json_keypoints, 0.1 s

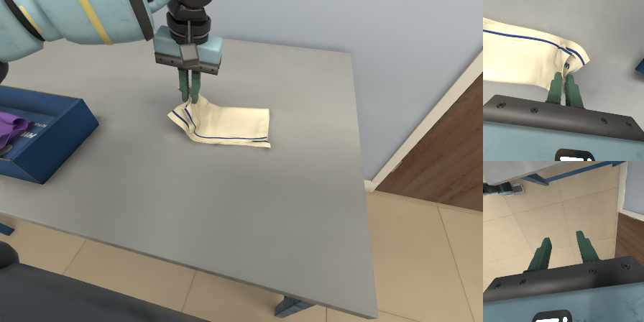R 466 -289 152, 1 0 -100, 100 -1 1, 46. L 593 220 82, -4 16 -99, -15 97 17, 9. Base. Head 14 52. Camera 232 18 367, 60 15 -79, 24 -97 0
{"right": {"points": [465.0, -289.1, 272.1, 433.4, -288.6, 151.8, 499.0, -288.9, 152.5]}, "left": {"points": [597.2, 200.6, 200.0, 590.6, 234.3, 84.1, 595.1, 206.2, 79.3]}, "base": [0.0, 0.0, 0.000], "head": [0.245, 0.907]}

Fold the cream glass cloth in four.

{"right": {"points": [465.1, -289.3, 272.0, 433.4, -288.7, 151.6, 499.1, -289.0, 152.3]}, "left": {"points": [599.7, 176.5, 205.9, 592.5, 216.9, 92.5, 596.3, 192.8, 86.4]}, "base": [0.0, -0.1, 0.000]}
